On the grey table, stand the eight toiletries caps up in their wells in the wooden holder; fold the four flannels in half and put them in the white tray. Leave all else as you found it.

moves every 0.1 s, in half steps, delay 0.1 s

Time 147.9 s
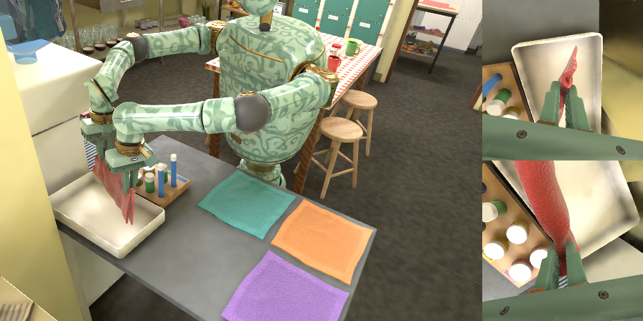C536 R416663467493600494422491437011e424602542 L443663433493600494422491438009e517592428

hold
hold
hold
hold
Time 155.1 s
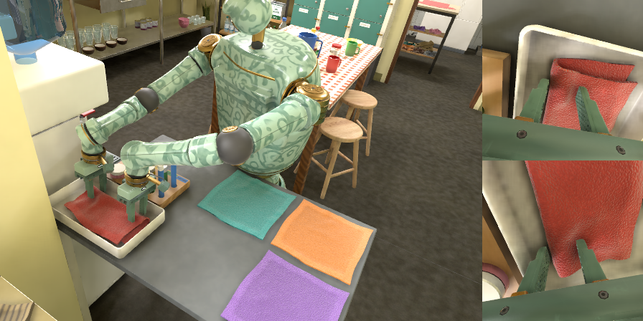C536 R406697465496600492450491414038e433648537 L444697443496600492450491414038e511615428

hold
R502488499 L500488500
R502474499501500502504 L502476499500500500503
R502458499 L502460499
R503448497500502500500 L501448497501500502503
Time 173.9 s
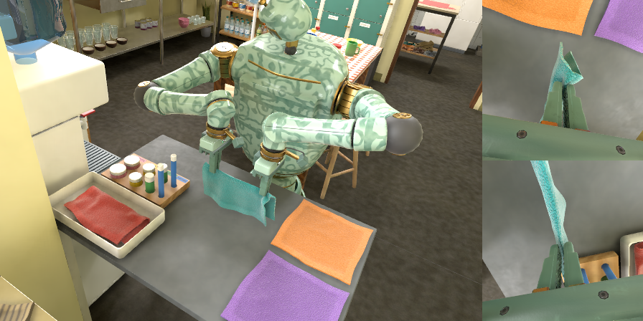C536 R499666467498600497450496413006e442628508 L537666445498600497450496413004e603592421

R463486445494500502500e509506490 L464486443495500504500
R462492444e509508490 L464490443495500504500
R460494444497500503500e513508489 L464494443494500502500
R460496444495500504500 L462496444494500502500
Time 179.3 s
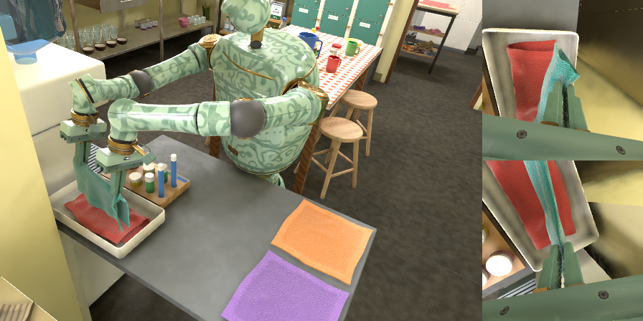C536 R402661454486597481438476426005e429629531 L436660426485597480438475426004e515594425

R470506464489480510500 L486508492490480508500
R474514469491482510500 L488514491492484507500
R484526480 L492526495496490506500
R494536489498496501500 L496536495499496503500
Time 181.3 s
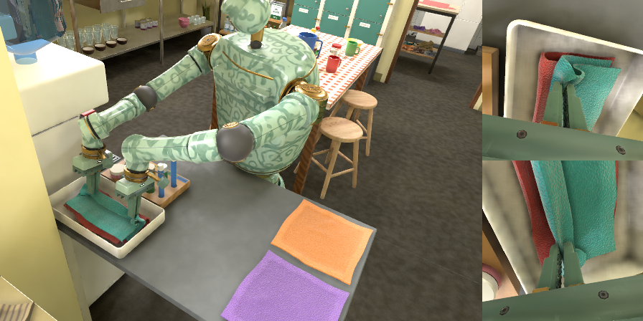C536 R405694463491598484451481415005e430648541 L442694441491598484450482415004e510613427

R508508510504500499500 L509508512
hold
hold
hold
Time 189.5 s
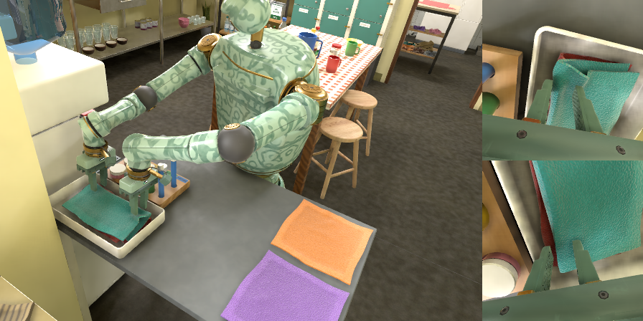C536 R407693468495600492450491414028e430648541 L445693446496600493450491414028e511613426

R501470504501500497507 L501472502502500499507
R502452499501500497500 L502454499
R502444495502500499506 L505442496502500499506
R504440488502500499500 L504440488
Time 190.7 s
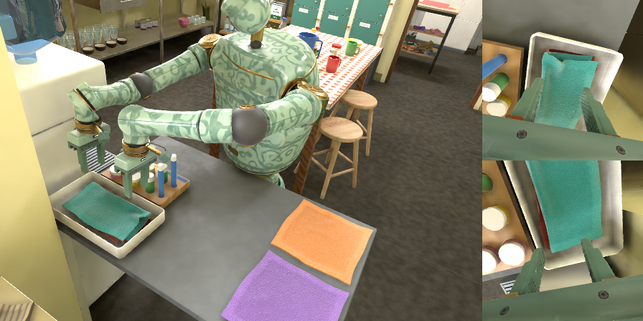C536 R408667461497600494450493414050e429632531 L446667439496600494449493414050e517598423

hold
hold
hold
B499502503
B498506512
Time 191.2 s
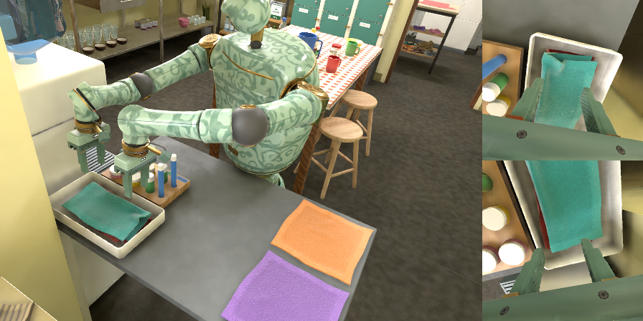C536 R408667461497600494450493414050e429632531 L446667439496600494449493414050e517598423

B496513526
B493521540
B491527551
B489531561
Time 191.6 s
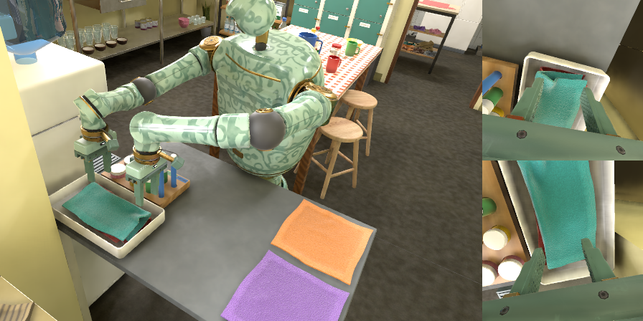C536 R419668449498600494456493411050e435632520 L458668429497600494456493411050e530597418

L503498501 B487534568
B486537573
B486538574
B486538574
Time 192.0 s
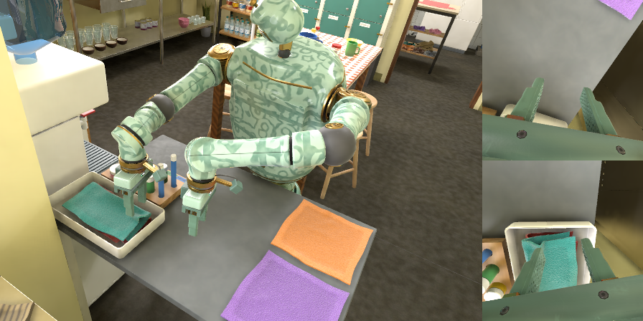C536 R450668422498600494472493404050e456632491 L492668409498600494472493404050e570597410

B486537571
B488533565
B490529556
B492524547
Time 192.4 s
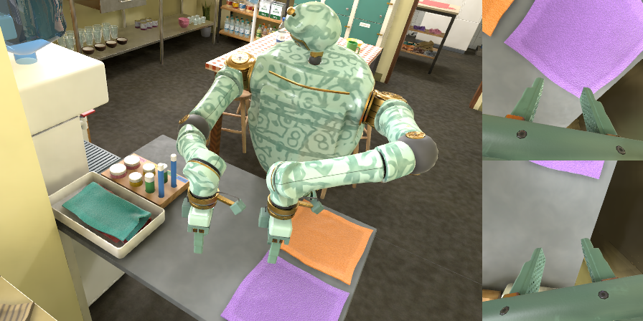C536 R500667394500600494496494400050e485632466 L544667392499600493495493400050e613598411

B494517534
B496510520
hold
L496498501499500498500
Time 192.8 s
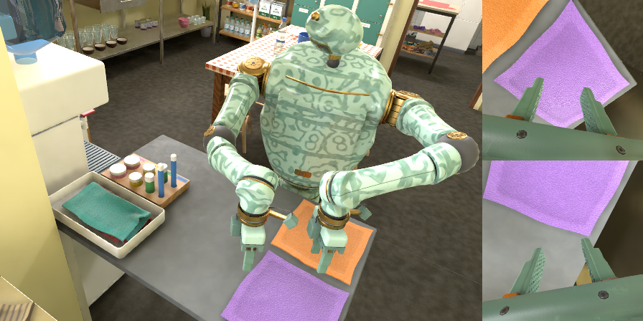C536 R524667385500600494506494400050e501632455 L568667388500600493506493400050e635598414

hold
hold
hold
hold
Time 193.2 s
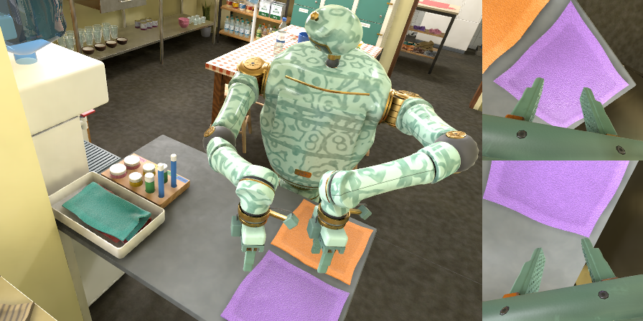C536 R523667385501600493506493400050e501632455 L567667388500600493506493400050e634597415

hold
R503502503500506500500 L502502495500506500500
R506508504502512499500 L506508487502512499500
R507514508502518499500 L509514479502518499500
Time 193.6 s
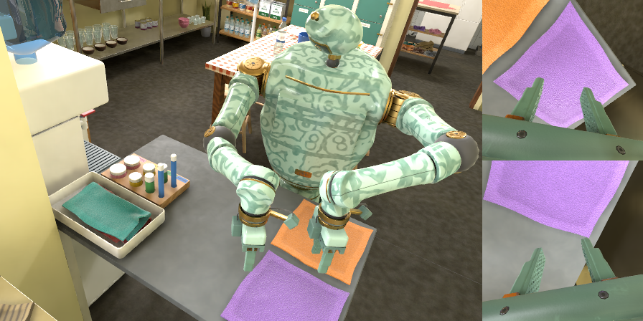C536 R524668386500600493505493400050e501632456 L567668388500600493505493400050e635598415

R510516509502522499500 L509516473502522499500
R512518510503526501500 L510518471504524499500
R514518510504526500500 L509518471504526499500
R514518510504526499500 L509518471502526499500
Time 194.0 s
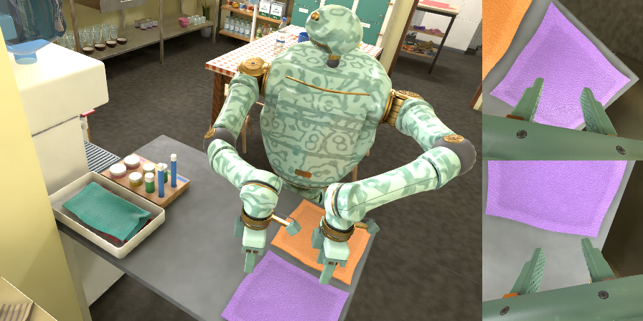C536 R525671387500600495491495401050e502634456 L569671383500600495491495401050e634600414

R514518510504526499500 L507518472502526499500
R516516509502526499500 L507516472502526499500
R518518508502526499500 L506518470502526499500
R518518508504524499500 L504518471502526499500
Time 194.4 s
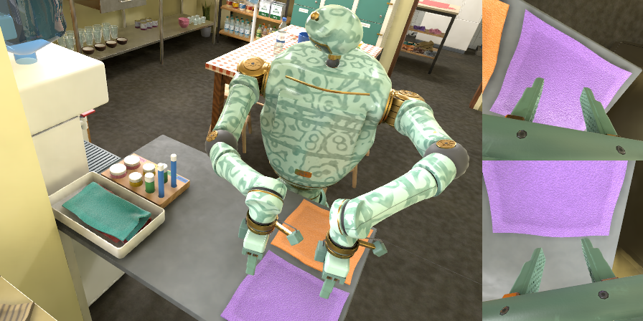C536 R529675389500600497469497405050e503636456 L571675376500600498470498405050e631604414

R520518508504524499500 L503518473502524499500
R515512507502520499500 L503514480502520499500
R512508504502516499500 L501508485502514499500
R507504502 L499502492500508500500
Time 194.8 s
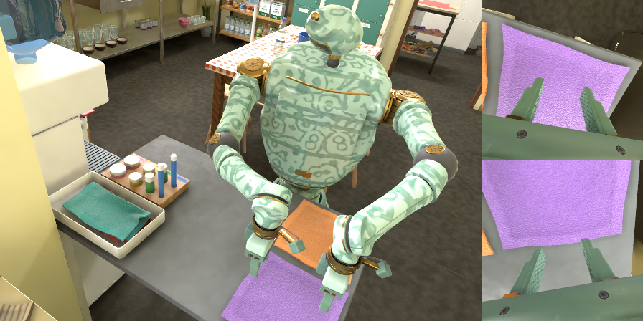C536 R533679390500600499453499412050e505637456 L572679370500600500453500412050e627608414

R503500501500502500500
L503500501
hold
R501500502
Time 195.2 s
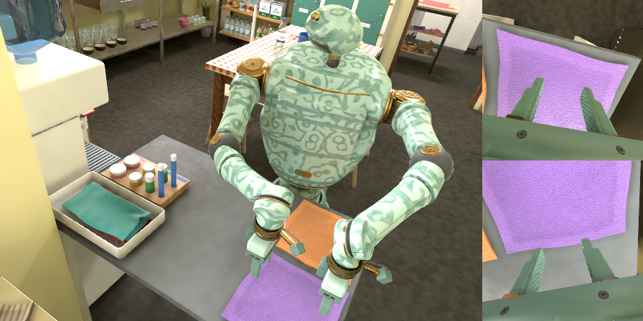C536 R533680390500600500450500413050e505637456 L572680369500600500450500413050e625608415

R501506502 L500504500
R501514502 L500512500
R501522502 L500522500
R503528501 L500528500
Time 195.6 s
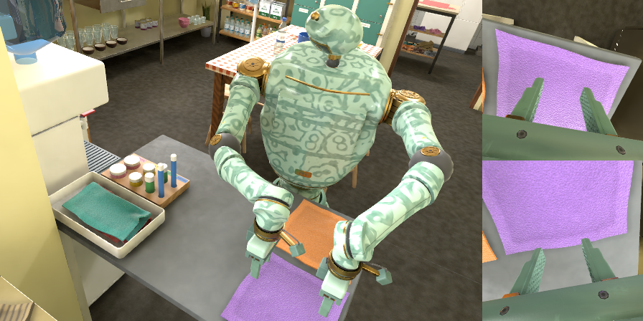C536 R534681391500600500450500413050e506638456 L572681369500600500450500413050e625609415

R503534501 L502536499
R503542501 L503542501
R503546501 L500544500
R501544502 L500544500502500499500
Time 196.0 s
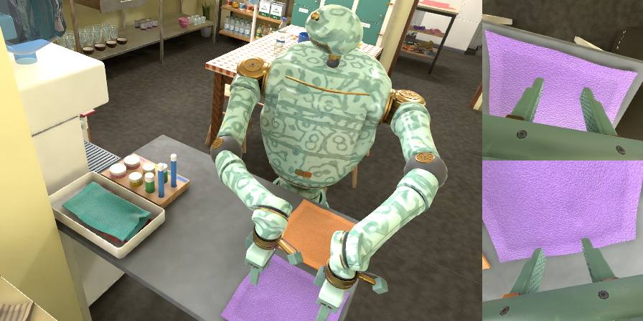C536 R534689391500600500450500413050e507641457 L572689368500600500450500413050e624614415

R501540502 L500540500
R500532500 L500530500
R500524500 L501522502
R501516502 L501516502
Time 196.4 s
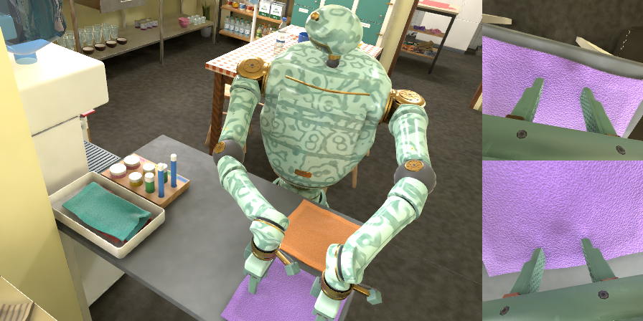C536 R534698390500600500450500413050e509644458 L572698368500600501450501413050e621620416

hold
hold
hold
hold
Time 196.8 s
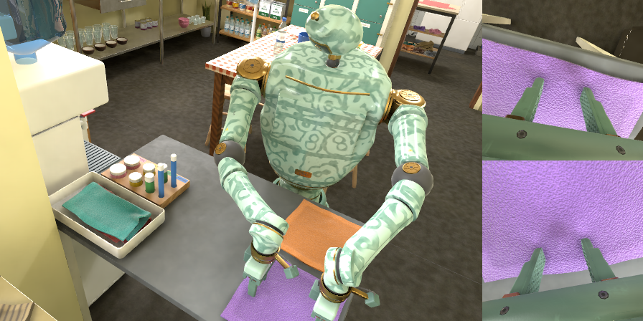C536 R534700391500600500450500413050e509645459 L572700368500600501450501413050e620622417

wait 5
R501500502 L501500502
R501504502 L501502502
R500506500 L501506502
R500506500 L500506500
R501506502 L500506500
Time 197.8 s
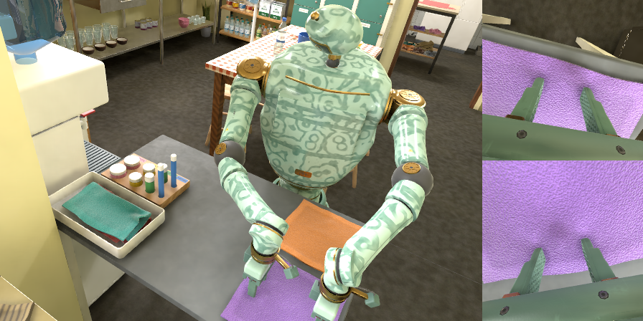C536 R534701391500600500450500413050e510645459 L572701368500600501450501413050e620622417

L501508502
L501508502
R500506500
hold
hold
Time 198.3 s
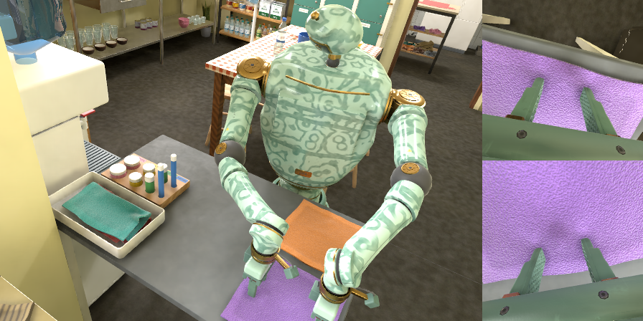C536 R534701391500600500450500413050e510645459 L572701368500600501450501413050e620623417

R500506500500500500492 L500506500500500500492
hold
L501508502
R501506502
R501506502502500499497 L501506502500500500497
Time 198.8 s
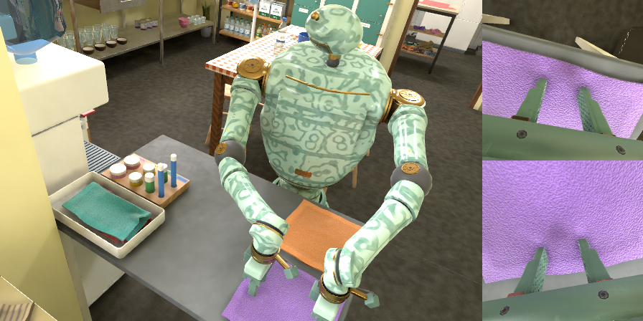C536 R534701390500600499450499413043e510645459 L572701368500600500450500413043e620623417

hold
R500506500500500500494 L500506500500500500494
hold
R501506502502500499496 L500508500502500499496
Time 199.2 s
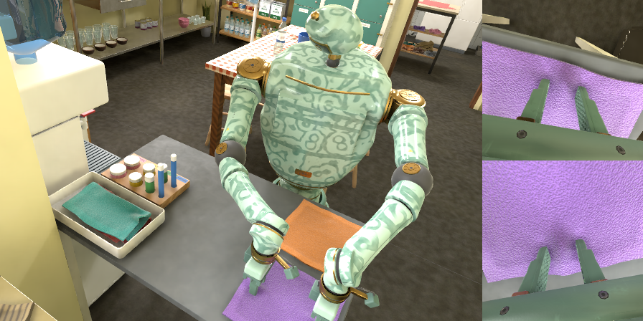C536 R534701390500600500450500413036e510645459 L572701368500600500450500413036e620623417

hold
R501506502500500500495 L501506502500500500494
hold
R501508502500500500495 L501508502500500500496
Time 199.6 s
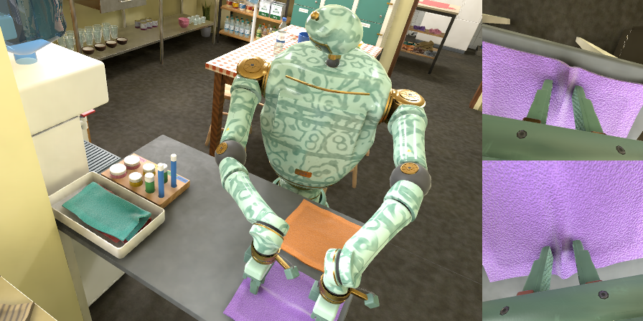C536 R534701390500600500451500413029e510645459 L572701368500600501450501413028e620623417

hold
R499506503502500499494 L500506500500500500494
hold
R498506501502500499496 L500508500500500500496
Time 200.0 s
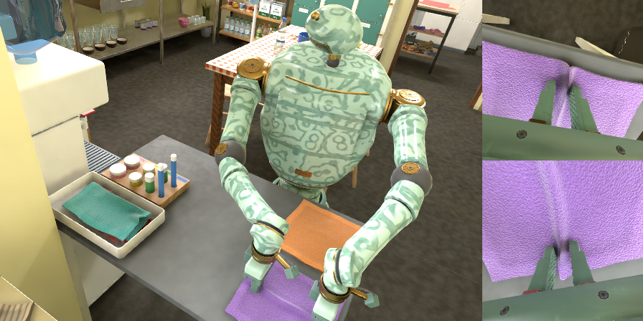C536 R534701391499600499451499413020e510645459 L572701368500600500450500413020e620623417

hold
R500508500500500500495 L503508501500500500494
hold
R501506502500502500494 L501506502502500499494
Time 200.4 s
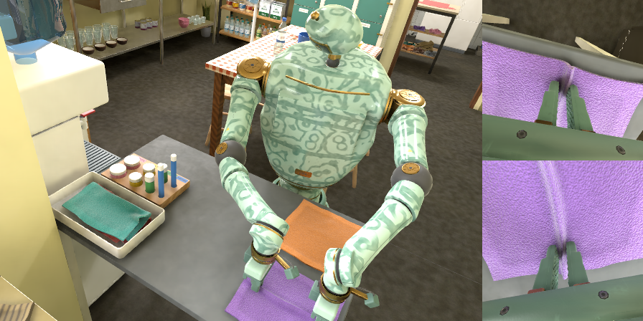C536 R534701390500600500451500413012e510645459 L572701368500600500450500413012e620623417

R499506503500502500494 L500508500502500499494
hold
hold
R500508500502500499500
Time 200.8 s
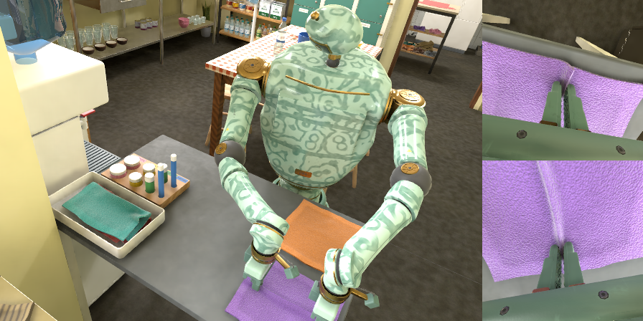C536 R534701391500600499450499413006e510646459 L572701368500600501450501413005e620623417

R500508500502500499490 L503508501500500500490
hold
R499506503
hold
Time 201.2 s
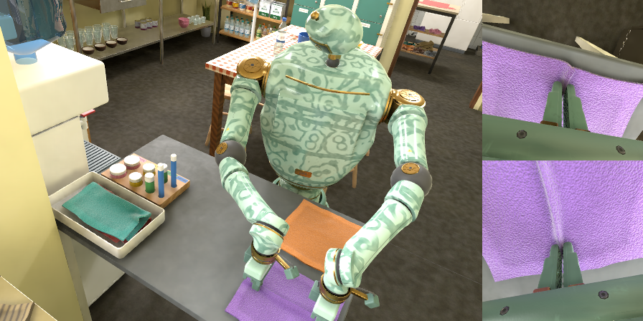C536 R534701390500600500450500413004e510645459 L572701368500600500450500413004e620623417

hold
hold
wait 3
R500500500 L501498502
R500490500 L501488502
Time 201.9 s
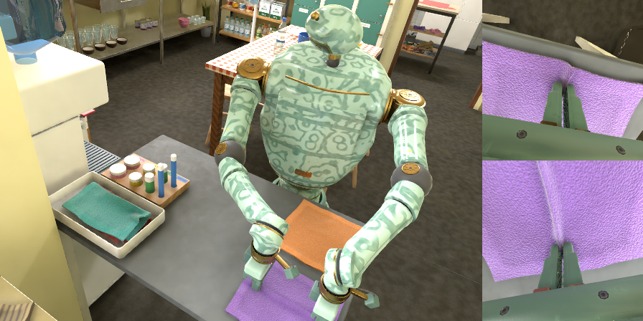C536 R534701391500600500450500413004e510645459 L572701368500600501450500413004e620623417

R500476500 L501476502
R497462499 L501460502
R500450500 L501448502
R500444500 L498442501
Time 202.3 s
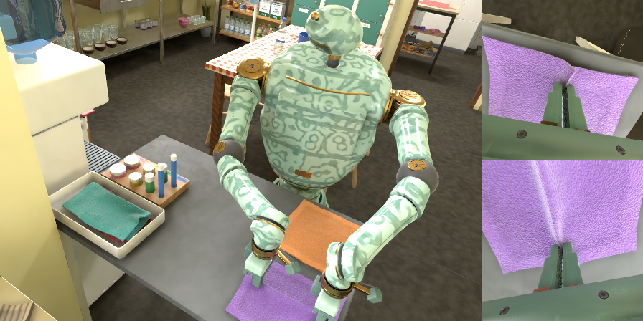C536 R534696390500600500450500413004e509644458 L572696368500600501450501413004e622619416

R496442501 L497442503499500498500
R494440502 L496440506497500499500
R490438502500496500500 L493440509496496501500
R486440503496492501500 L491440512497492503500
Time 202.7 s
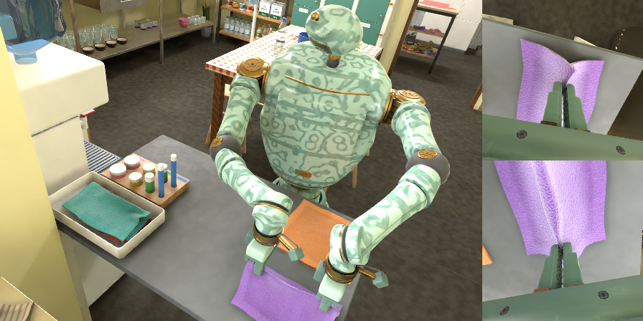C536 R533682390500600500451500413004e506639457 L571682369500600499451499413004e624611415

R484444502494488502500 L489442517495488504500
R479446501492484503500 L487444522491484503500
R475444501491484505500 L486444524491484503500
R475446503491484505500 L486446524491484503500
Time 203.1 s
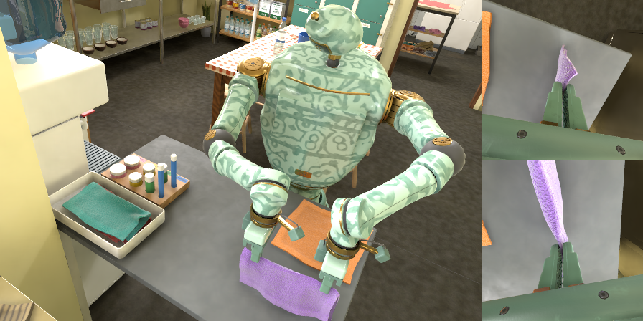C536 R529670390498600495459494409004e501635456 L568670373498600494459494409004e629602414

R478452504491486503500 L485452523491486503500
R482462502492488503500 L488462519493488505500
R487470500494490502500 L490472514497492503500
R492480501496494501500 L495480510498494501500
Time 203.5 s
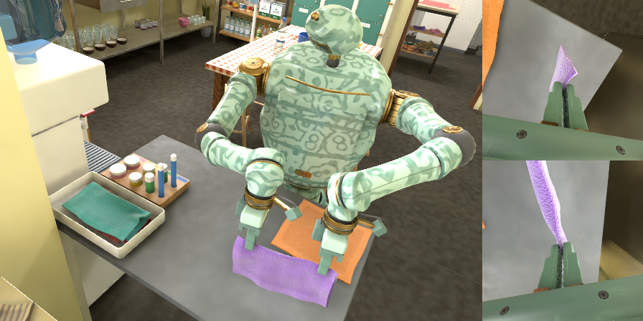C536 R524661391496599488469488406004e496631457 L565661377496599488468487406004e632595415

R496490501 L496490506498496501500
R499496503500498500500 L499496503
hold
hold
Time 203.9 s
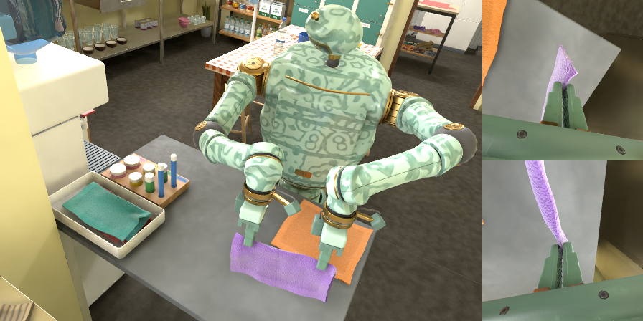C536 R524659391496599487471487405004e494630458 L565659378496599487470486405004e632593416

hold
B501497495
B503491484
B504484469
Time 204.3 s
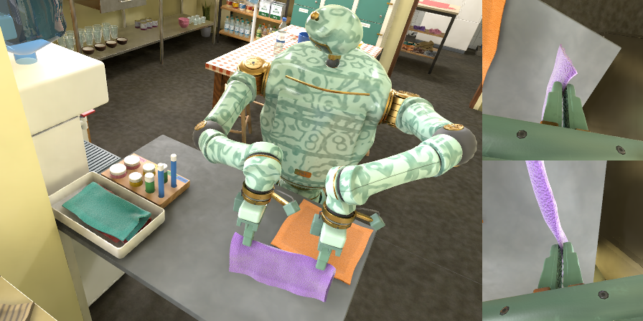C536 R523659391496599488470487405004e493630458 L564659378496599487470486406004e631593415

B506477456
B507471445
B508465436
B509462431
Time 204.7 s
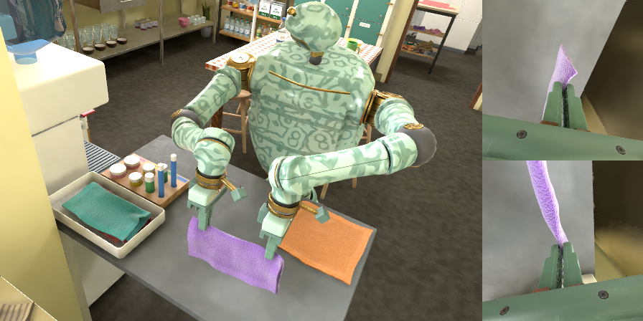C536 R496659401494599488459487410004e475630471 L535659383494599488459487410004e607593412

R499498503 B510460427
B509460425
B509461427
B508463432
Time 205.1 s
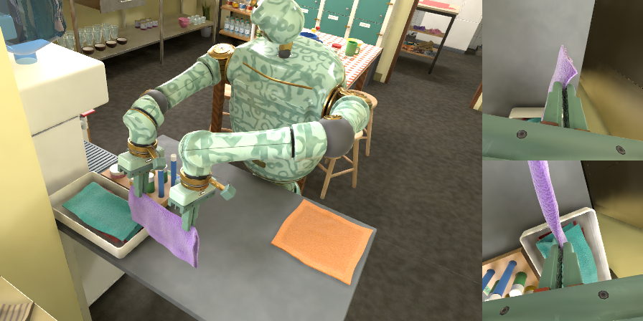C536 R447659430492599490439487422004e447630499 L481659403492599489438487422004e563593413

B508466438
R503498501501502502500 B507472447
B506479459
B504485472
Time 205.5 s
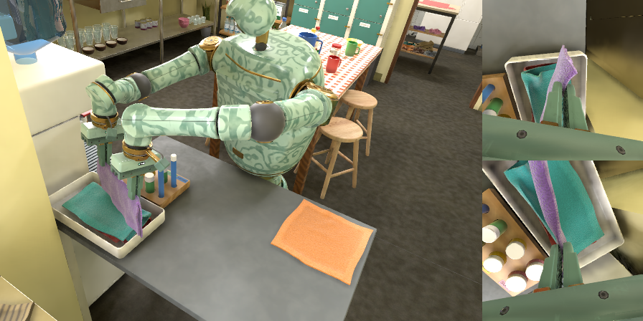C536 R417659458490599491426487435004e429630527 L446659425490599491426487434004e526593421

B502493487
hold
hold
hold
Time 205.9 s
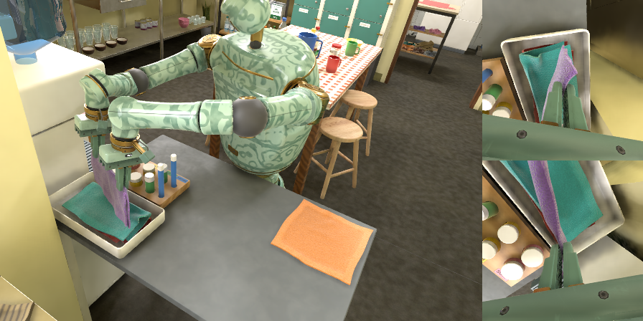C536 R412659464489599492423487437004e424630536 L440659430490599491423486437004e516593425

hold
hold
hold
hold
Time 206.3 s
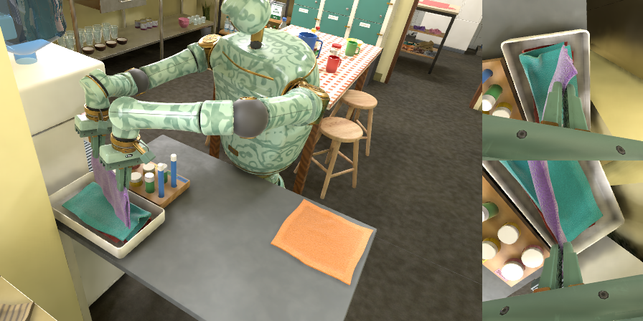C536 R412659464489599492423487437004e425630536 L440659430490599491423486437004e516593425

hold
hold
hold
hold
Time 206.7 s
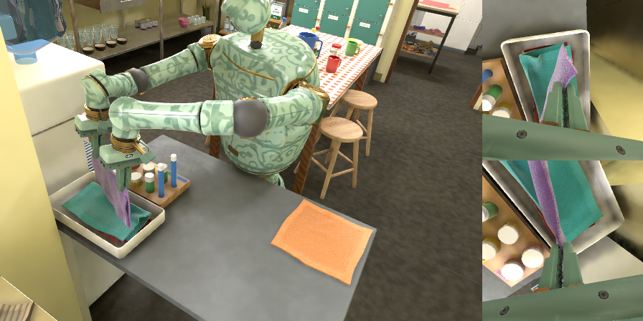C536 R412659464489599492423487437004e425630536 L440659430490599491423486437004e516593425

hold
hold
R493498492497496503500 L497498497499496503500
R482500481495492504500 L492500490495492504500
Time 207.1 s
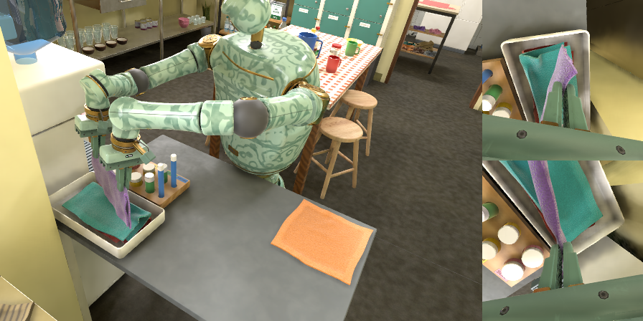C536 R412659464489599492424486437004e425630536 L440659430490599491424486437004e516593425

R472502470491486505500 L487500483492488507500
R465502462489482510500 L484500480489484510500
R461500457487482511500 L484500478489480510500
R460498455487480511500 L482500479489480510500
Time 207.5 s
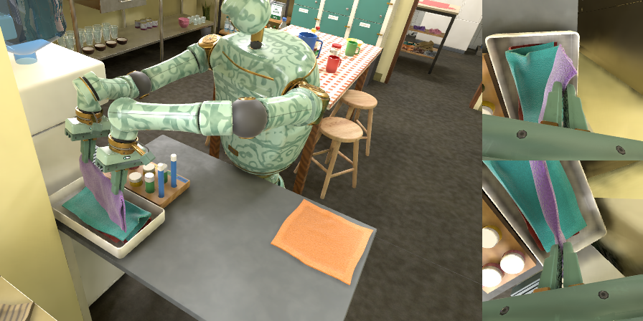C536 R406659456486598485432479430004e427631532 L437659426485598484432478430004e516594425

R462500454487480511500 L481500477489480510500
R462500454486480514500 L482500479487480511500
R464498456486478514500 L482500481487480511500
R468502460487480511500 L486502484488480509500
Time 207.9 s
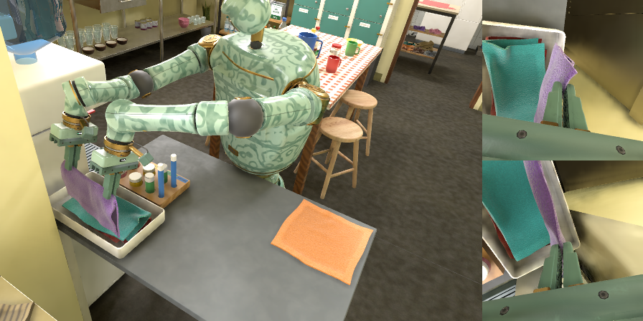C536 R397660447482595474444468423004e430628527 L432660422481595473445468423004e514594426

R476512470490486508500 L490512489491486505500
R485522482493490505500 L492522495495492504500
R496532495 L498532501
R505536507502498499500 L505536509502498499500
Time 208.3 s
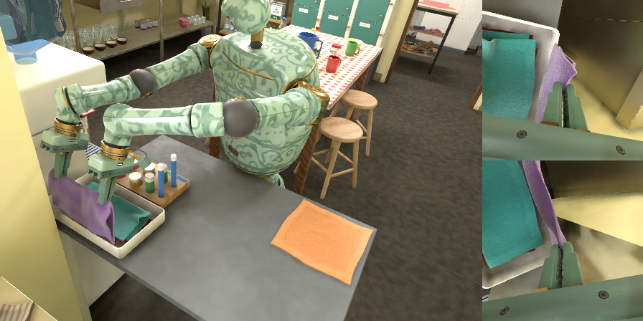C536 R393663441481592467453462420004e432625524 L430663420481592467453462420004e511596428

R510532516504500499500 L511534517504498499500
R513530523506500498500 L515532524506500498500
R517528528506500498500 L517528528506500498500
R517526530505500496500 L517524528508500497500
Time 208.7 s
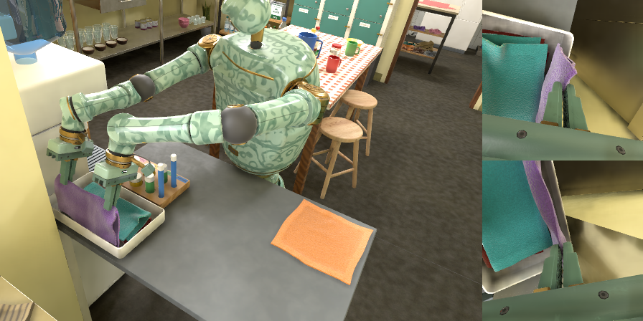C536 R394670444482593469453464419004e432631527 L432670423482593469453464419004e511600428

R517526530505498496500 L517526530507500495500
R517526530507498495500 L517526530507500495500
R517524530507500495500 L517526530505500496500
R517526530507500495500 L519526529507498495500
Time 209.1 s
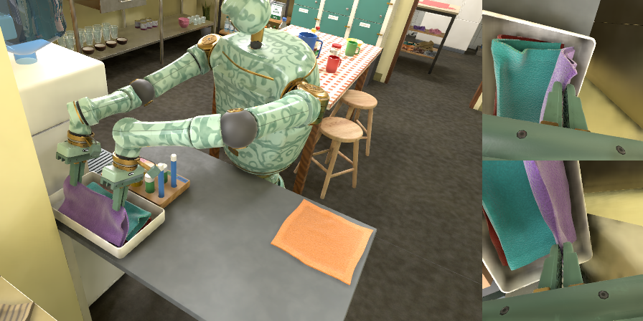C536 R398676450485595473453469418004e430638532 L435676429485595474452469418004e511603427

R517526528508500497500 L517526530507498495500
R517526528508500497500 L517526528508500497500
R519526527507500495500 L517528528509500497500
R517526530509500495500 L519528529509500495500
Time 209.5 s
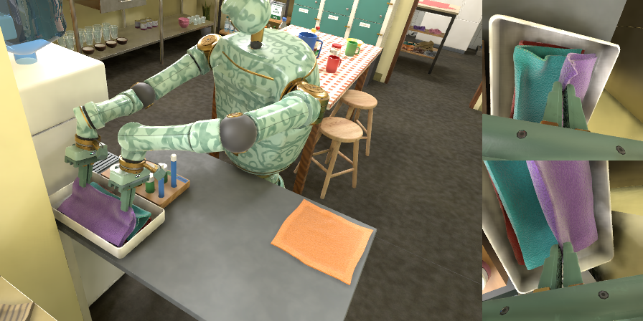C536 R402683457487597478451475416004e429643537 L439683436487597479451475416004e512605426

R517528530511500494500 L517526530509500495500
R517526530511500494500 L517524530511500494500
R515520524511498494500 L515520524511500494500
R511512517509500495500 L511514517509500495500
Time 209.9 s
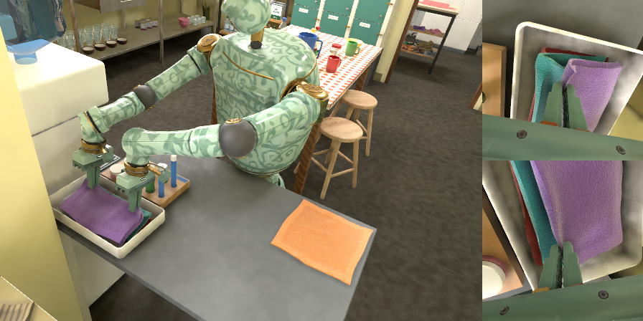C536 R406689463491598485451482415004e429647540 L443689442492599485450483415004e512609426

R508506510 L506506511
hold
R501498502
hold
